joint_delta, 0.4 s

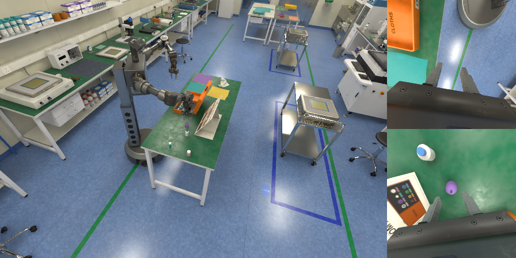R joints 93 48 -113 98 -70 0 78, 510 -376 107, 0 0 -100, -88 48 0, 51. L joints 112 44 -119 126 -70 4 -129, 430 300 203, 1 0 -100, -88 47 0, 44. Torso joints 785. Base. Camera 287 -1807 1377, 15 71 -69, 99 -15 5

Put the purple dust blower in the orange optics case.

R490498499493508495496500 L498499500500501499501500
